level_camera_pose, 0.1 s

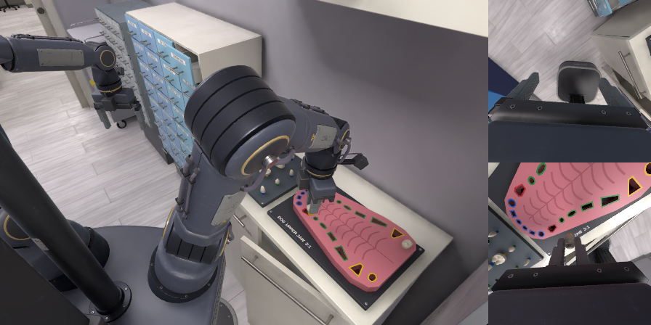R 149 558 458, 0 100 1, 9 1 -100, 17. L -406 500 761, 0 100 0, 99 0 -11, 110. Base. Camera 1454, -3 66 75, 100 4 0
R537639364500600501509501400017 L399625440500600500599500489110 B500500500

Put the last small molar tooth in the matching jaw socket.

R546640354501600500527500404000
